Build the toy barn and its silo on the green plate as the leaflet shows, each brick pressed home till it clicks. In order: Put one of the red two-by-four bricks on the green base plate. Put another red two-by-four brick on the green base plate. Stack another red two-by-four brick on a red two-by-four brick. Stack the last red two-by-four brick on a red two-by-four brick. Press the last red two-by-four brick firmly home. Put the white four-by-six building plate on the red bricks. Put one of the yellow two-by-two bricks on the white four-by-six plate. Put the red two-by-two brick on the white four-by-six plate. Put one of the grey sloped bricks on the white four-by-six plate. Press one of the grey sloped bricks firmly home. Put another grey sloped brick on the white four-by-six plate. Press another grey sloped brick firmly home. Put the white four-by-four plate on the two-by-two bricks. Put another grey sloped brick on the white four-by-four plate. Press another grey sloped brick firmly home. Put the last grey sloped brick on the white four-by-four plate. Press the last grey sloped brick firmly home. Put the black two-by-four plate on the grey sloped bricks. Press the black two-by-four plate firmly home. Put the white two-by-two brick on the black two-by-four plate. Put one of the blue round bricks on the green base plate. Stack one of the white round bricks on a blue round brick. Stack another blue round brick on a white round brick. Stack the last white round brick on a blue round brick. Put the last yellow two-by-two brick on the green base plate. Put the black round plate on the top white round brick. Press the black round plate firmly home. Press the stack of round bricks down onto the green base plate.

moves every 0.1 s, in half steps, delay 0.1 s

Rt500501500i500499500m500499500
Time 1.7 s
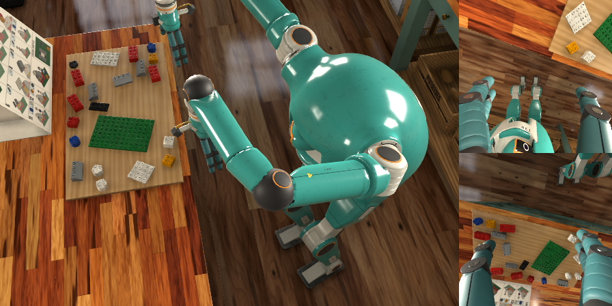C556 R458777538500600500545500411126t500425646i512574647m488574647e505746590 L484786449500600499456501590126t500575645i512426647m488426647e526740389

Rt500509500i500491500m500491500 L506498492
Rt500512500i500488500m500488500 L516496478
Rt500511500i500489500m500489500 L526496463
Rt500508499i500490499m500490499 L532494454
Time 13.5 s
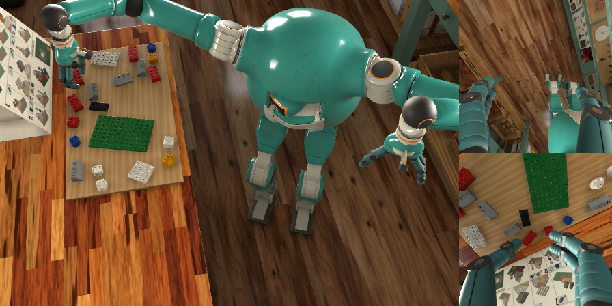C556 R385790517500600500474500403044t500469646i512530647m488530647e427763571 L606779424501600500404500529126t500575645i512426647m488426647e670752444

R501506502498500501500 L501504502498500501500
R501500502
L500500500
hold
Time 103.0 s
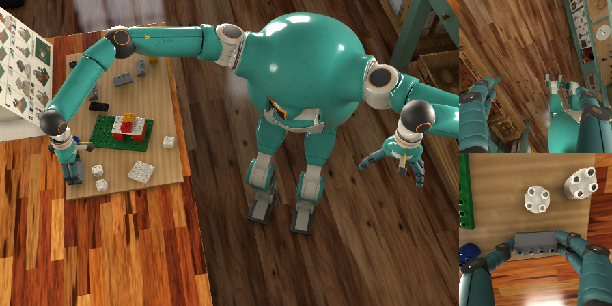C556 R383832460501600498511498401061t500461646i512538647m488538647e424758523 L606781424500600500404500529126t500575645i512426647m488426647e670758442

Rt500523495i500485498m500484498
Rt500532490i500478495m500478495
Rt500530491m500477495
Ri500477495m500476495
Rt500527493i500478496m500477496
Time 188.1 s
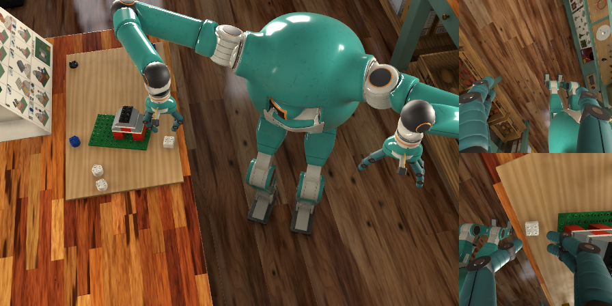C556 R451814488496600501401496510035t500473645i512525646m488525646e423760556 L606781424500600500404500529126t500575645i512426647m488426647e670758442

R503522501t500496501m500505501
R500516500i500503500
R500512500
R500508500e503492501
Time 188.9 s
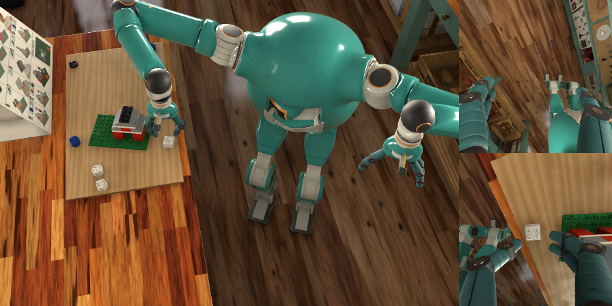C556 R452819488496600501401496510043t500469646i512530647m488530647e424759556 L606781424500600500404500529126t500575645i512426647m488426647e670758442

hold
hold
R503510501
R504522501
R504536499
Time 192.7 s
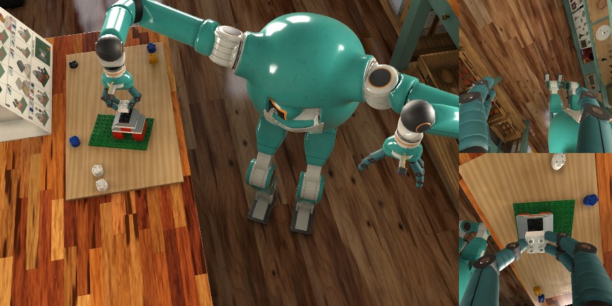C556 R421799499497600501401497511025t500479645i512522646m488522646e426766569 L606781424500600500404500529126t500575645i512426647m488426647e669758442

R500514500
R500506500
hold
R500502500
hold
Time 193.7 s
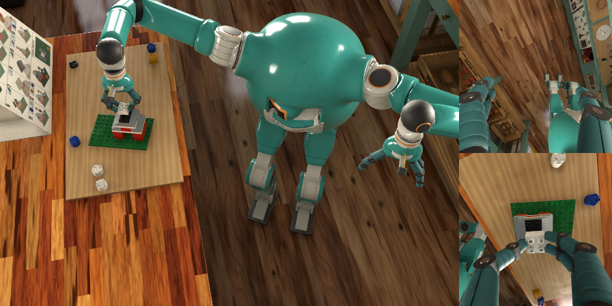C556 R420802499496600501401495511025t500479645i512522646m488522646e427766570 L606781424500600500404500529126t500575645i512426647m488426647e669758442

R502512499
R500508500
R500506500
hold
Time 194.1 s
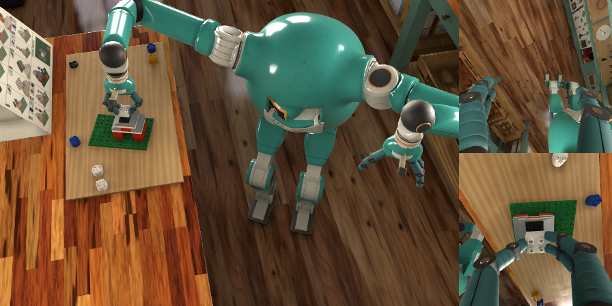C556 R421804498494600501401494510025t500479644i512522646m488522646e427766570 L606781424500600500404500529126t500575645i512426647m488426647e669758442

Rt500525489i500477491m500477491
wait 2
R500510500
R500514500
R500516500501500502500
R500516500501500504500
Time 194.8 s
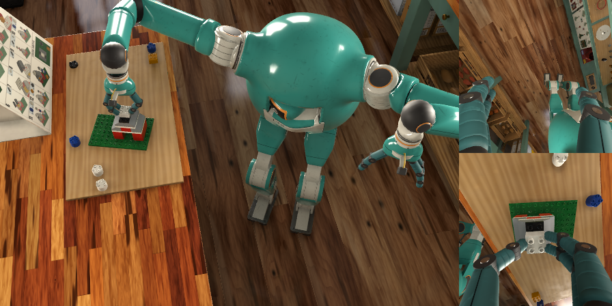C556 R421805498494600501401493510025t500479644i512522646m488522646e427766570 L606781424500600500404500529126t500575645i512426647m488426647e669758442

R500516500501500497500
R498514501500500492500t500526488i500478492m500478492
R498510501
R500504500500500500500
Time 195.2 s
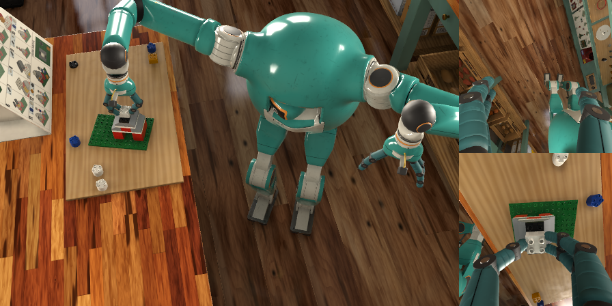C556 R421805498494600501401494511025t500480644i512522646m488522646e427767570 L606781424500600500404500529126t500575645i512426647m488426647e669758442

hold
R500504500501500502500
hold
hold
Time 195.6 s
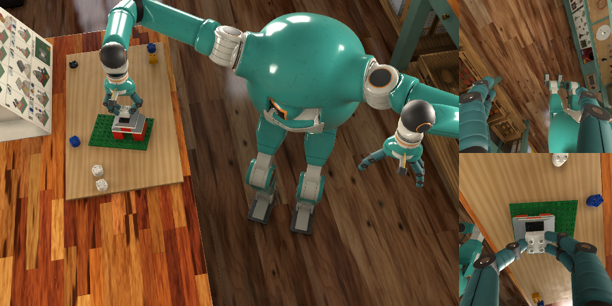C556 R421805498494600501401494511025t500480644i512522646m488522646e427767570 L606781424500600500404500529126t500575645i512426647m488426647e669758442

Rt500514495i500489497m500489497
Rt500499500i500499500m500499500
Rt500499500i500501500m500501500
Rt500498500i500502500m500502500
Rt500497500i500503500m500503500
Rt500498500
hold
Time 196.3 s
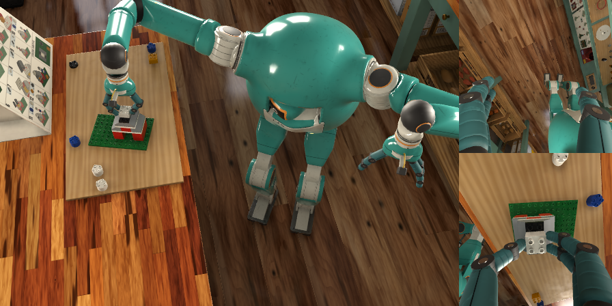C556 R421805498494600501401494511031t500476645i512524646m488525646e427767570 L606781424500600500404500529126t500575645i512426647m488426647e669758442

Rt500498500i500501500m500501500
Ri500501500m500501500
Rt500498501
Rt500498501
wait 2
R500486500
R500472500502498499500t500498500i500502500m500502500
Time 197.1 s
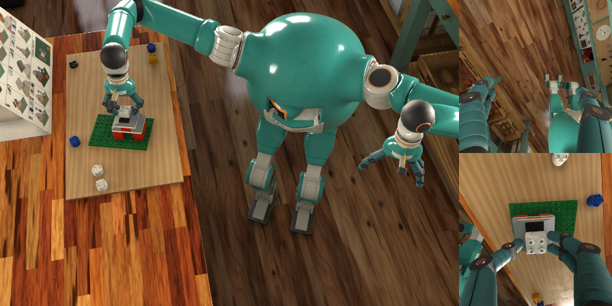C556 R421805498494600501401494511037t500472646i512527647m488527647e427767571 L606781424500600500404500529126t500575645i512426647m488426647e669758442

R496462499502494499500
R491458497500486500500i500502500m500502500e500482492
R480468496500468500500e502476493
R469482493500452500500e500486494
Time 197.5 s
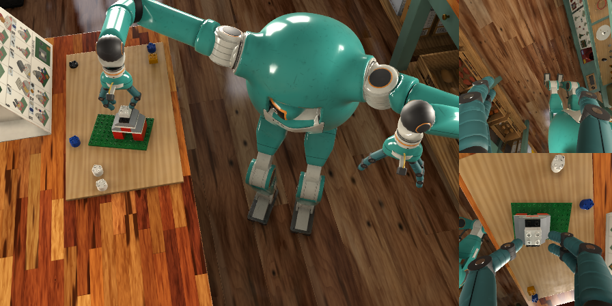C556 R420798498494600501400494505041t500470646i512528647m488528647e426765569 L606781424500600500404500529126t500575645i512426647m488426647e669758442

R457494490499438498500e498496492
R451502490499428498500
R449508491500424500500
R449512491498422501500
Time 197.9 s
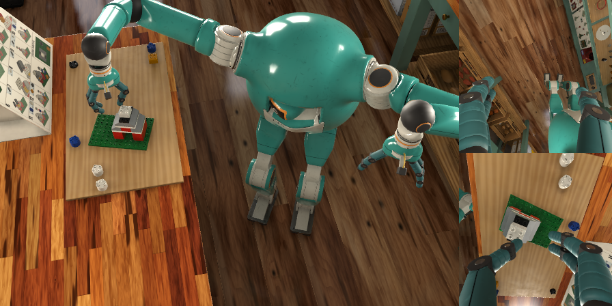C556 R410796496495600498410495457041t500470646i512529647m488529647e426763567 L606781424500600500404500529126t500575645i512426647m488426647e669758442

R448516489498424501500
R448520489500424500500
R449522491500422500500
R448524489500422500500e497490484
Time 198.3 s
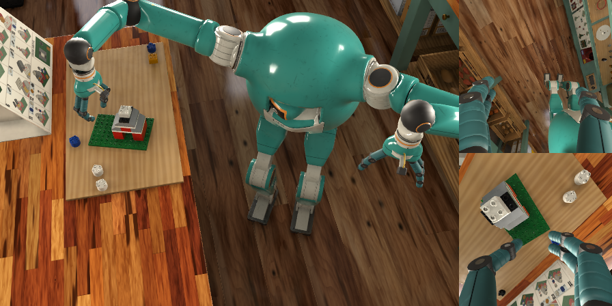C556 R399800494498600496447495415041t500470646i512529647m488529647e425764564 L606781424500600500404500529126t500575645i512426647m488426647e670758442

R448526489499422503500
R451528490501424502500
R448528489500422500500
R448532489500422500500
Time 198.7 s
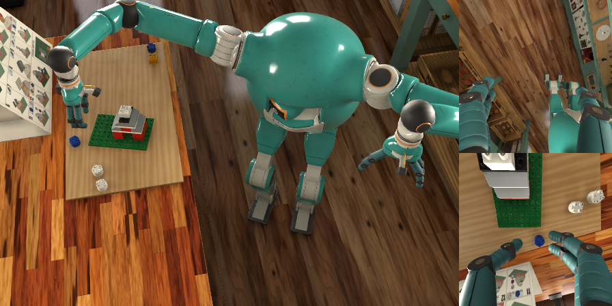C556 R388805491500600496501496400041t500470646i512529647m488529647e424762559 L606781424500600500404500529126t500575645i512426647m488426647e670758442

R453536492499428503500
R458536492499434503500
R464536492501446502500
R473536494501460502500
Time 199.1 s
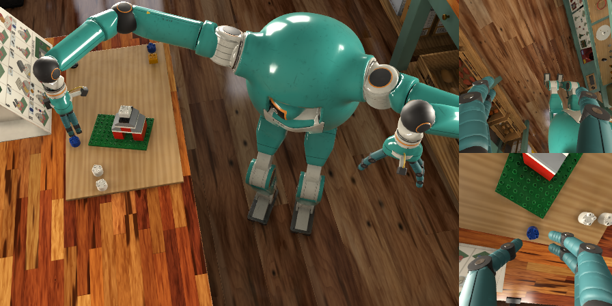C556 R378813489502600496550495414041t500470646i512529647m488529647e422761552 L606781424500600500404500529126t500575645i512426647m488426647e670758442

R486532496500478500500
R496524499500492500500
R498514501
R500506500
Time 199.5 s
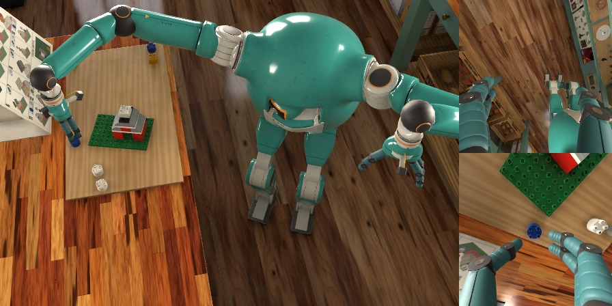C556 R376819489503600497562496422041t500470646i512529647m488529647e422760548 L606781424500600500404500529126t500575645i512426647m488426647e670758442

R500502500
hold
hold
R503510501
R503522501
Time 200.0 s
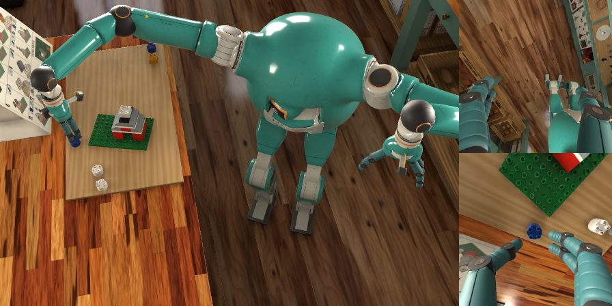C556 R376819489503600497562496421041t500470646i512529647m488529647e422761548 L606781424500600500404500529126t500575645i512426647m488426647e670758442

R503536503
R503542503
R501534502
R500522500
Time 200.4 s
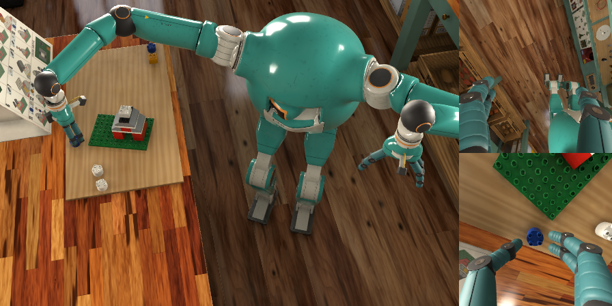C556 R376826489503600497562496421041t500470646i512529647m488529647e422761549 L606781424500600500404500529126t500575645i512426647m488426647e670758442

R500514500
R500508500
R500504500
hold
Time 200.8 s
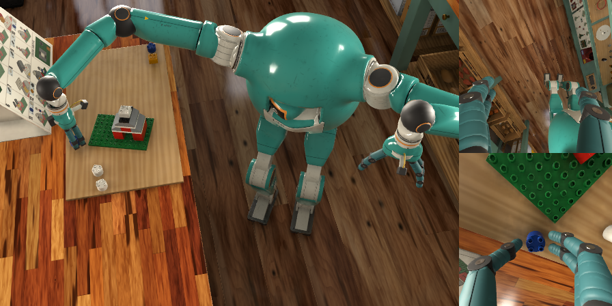C556 R376830489503600497562496421041t500470646i512529647m488529647e422761549 L606781424500600500404500529126t500575645i512426647m488426647e670758442

hold
Rt500505500i500496500m500496500
Rt500512500i500488500m500488500
Rt500512500i500488500m500488500
Rt500504499i500497499m500497499
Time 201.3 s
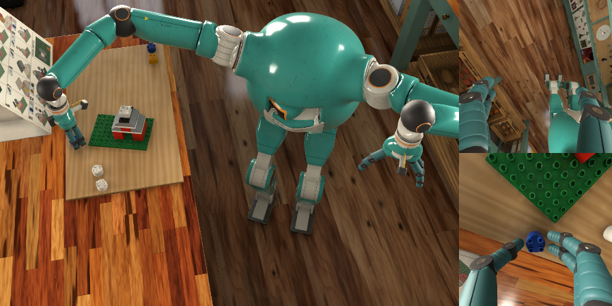C556 R376830489503600497562496421037t500473646i512527647m488527647e422761549 L606781424500600500404500529126t500575645i512426647m488426647e670758442

Rt500512495i500492497m500491497
Rt500523489i500484493m500483493
Rt500527486i500480492m500478491
Rt500520491i500485494m500482493
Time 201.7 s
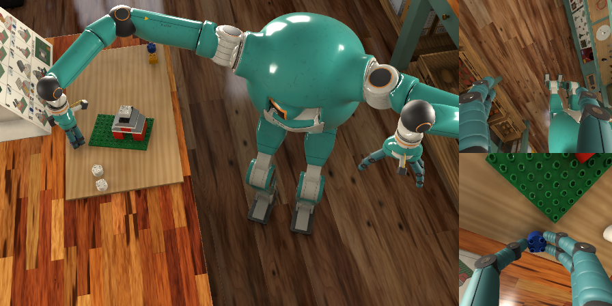C556 R376830489503600497562496421024t500480645i512520646m488521646e422761549 L606781424500600500404500529126t500575645i512426647m488426647e670758442

Rt500517493i500487496m500484495
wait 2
R500496500
R500488500
R500476500
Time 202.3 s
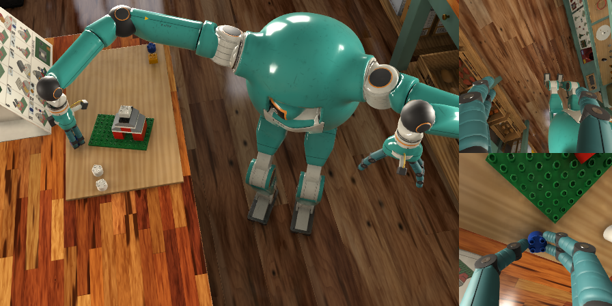C556 R376830489503600497562496421022t500481644i512520646m488521646e422761549 L606781424500600500404500529126t500575645i512426647m488426647e670758442

R502466499
R504454501500494500500
R512446505500486500500
R528452510500468500500
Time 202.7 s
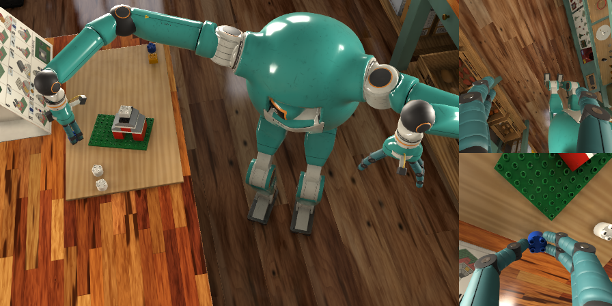C556 R377823489503600497563496422022t500481644i512520646m488521646e422762550 L606781424500600500404500529126t500575645i512426647m488426647e670758442

R545464517500448500500e505506536
R555476523500434500500t500519492i500485495m500482493e507510544
R560488525500428500500t500518493i500486495m500483494e510512547
R555502523499436498500e508516539
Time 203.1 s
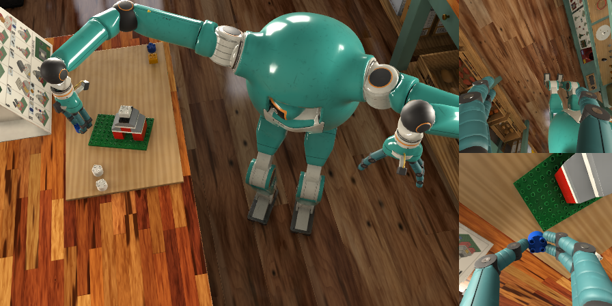C556 R385814493503600498585496448022t500481644i512520646m488521646e423763558 L606781424500600500404500529126t500575645i512426647m488426647e670758442

R546516519501448497500t500521491i500484494m500481493
R531532511499466498500t500520491
R517544507500480500500t500517493i500487496m500484494
R507540502
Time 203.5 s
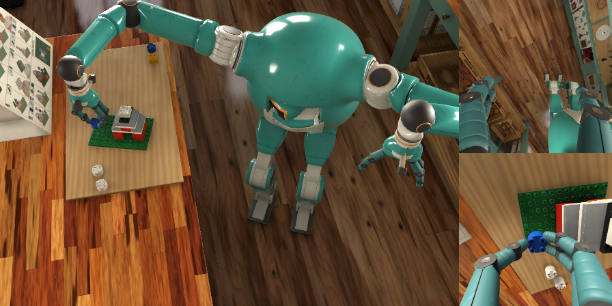C556 R394816497504600499598496483022t500481644i512519646m488521646e425767565 L606781424500600500404500529126t500575645i512426647m488426647e670758442

R502530499
R500516500
R500506500
R500502500
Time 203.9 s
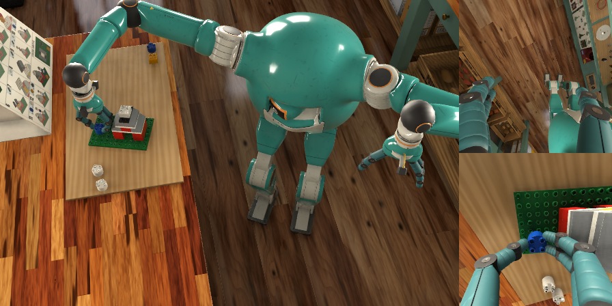C556 R396824497504600499599496488022t500481644i512519646m488521646e425768566 L606781424500600500404500529126t500575645i512426647m488426647e670758442

hold
hold
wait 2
R497508503
R497516505497498499500
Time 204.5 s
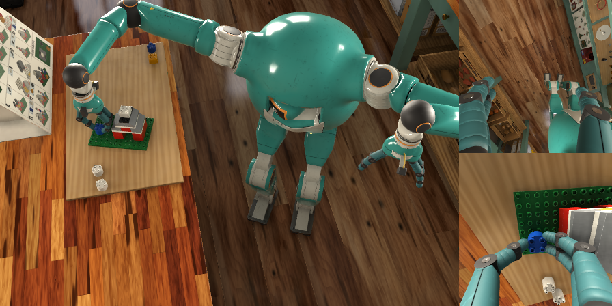C556 R396824497504600499599496488022t500481644i512519646m488521646e425768566 L606781424500600500404500529126t500575645i512426647m488426647e670758442

R497518505
R499516503
R501510502
R500506500
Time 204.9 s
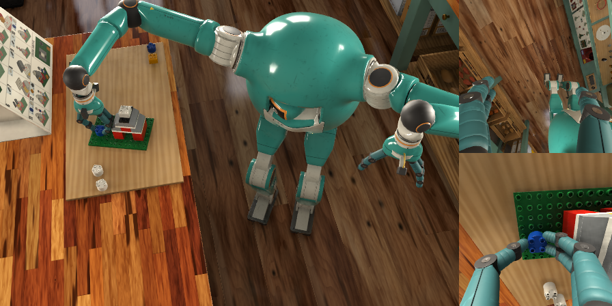C556 R395828498505600498599495489022t500481644i512519646m488521646e425769567 L606781424500600500404500529126t500575645i512426647m488426647e670758442

Rt500519492i500485495m500482493
Rt500522490i500483494m500480492
Rt500525488i500481492m500478491
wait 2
R500508500i500481493
R501512502
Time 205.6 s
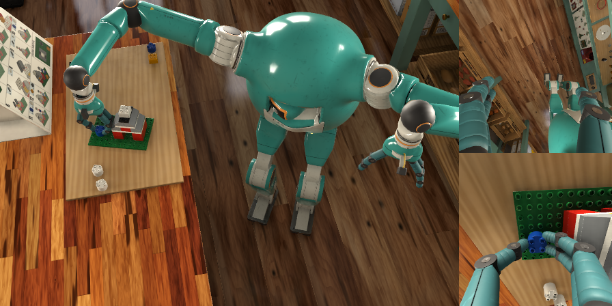C556 R395828498504600498599495489022t500481644i512519645m488521646e425769567 L606781424500600500404500529126t500575645i512426647m488426647e670758442

R499516503499502498500
R499518503499502496500e499496496
R501514502501500502500
R503512501502500508500
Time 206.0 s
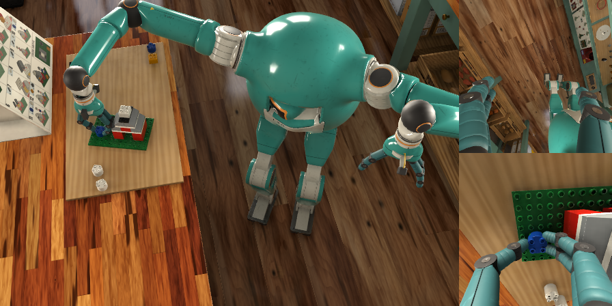C556 R395829498505600497599494488021t500481644i512519645m488521646e425769567 L606781424500600500404500529126t500575645i512426647m488426647e670758442

R501508502501500504500
R500504500501500497500
R500502500
hold
